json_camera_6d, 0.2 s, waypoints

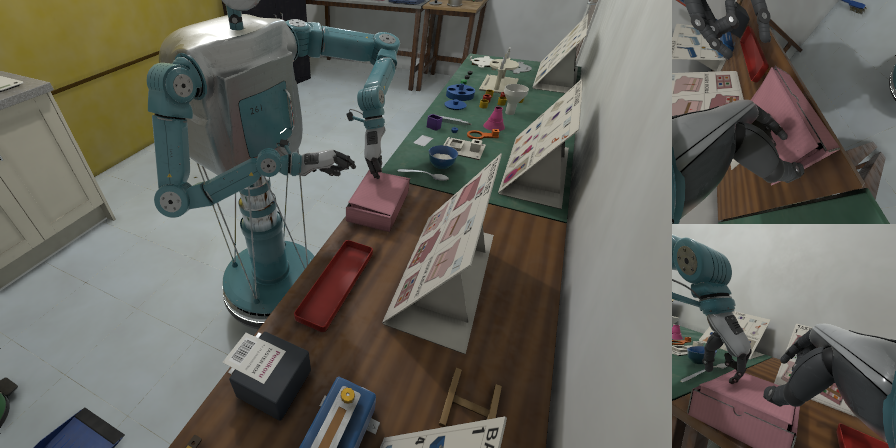R 25 -160 1136, 69 26 68, 73 -25 -64, 28, tips 15 17 125, 15 77 125, 6 43 74. L 139 -179 1261, 33 59 73, 17 -80 57, 28, tips 15 -16 124, 15 -76 125, 7 -44 74. Base. Camera 772, -2 -76 -65
{"right": {"position": [0.025, -0.160, 1.136], "rotation": [-0.006, -0.934, 0.356, 0.727, -0.249, -0.640], "gripper": 0.028, "thumb": [0.015, 0.017, 0.125], "index": [0.015, 0.077, 0.125], "middle": [0.006, 0.043, 0.074]}, "left": {"position": [0.139, -0.179, 1.261], "rotation": [-0.928, 0.060, 0.368, 0.174, -0.803, 0.570], "gripper": 0.028, "thumb": [0.015, -0.016, 0.124], "index": [0.015, -0.076, 0.125], "middle": [0.007, -0.044, 0.074]}, "base": [0.000, 0.000, 0.000]}

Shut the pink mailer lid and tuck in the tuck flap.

{"right": {"position": [0.025, -0.160, 1.136], "rotation": [-0.008, -0.935, 0.355, 0.728, -0.249, -0.639], "gripper": 0.028, "thumb": [0.015, 0.017, 0.124], "index": [0.015, 0.077, 0.125], "middle": [0.006, 0.043, 0.074]}, "left": {"position": [0.138, -0.174, 1.267], "rotation": [-0.928, 0.057, 0.368, 0.176, -0.804, 0.568], "gripper": 0.029, "thumb": [0.015, -0.017, 0.125], "index": [0.016, -0.076, 0.125], "middle": [0.007, -0.044, 0.074]}, "base": [0.000, 0.000, 0.000]}
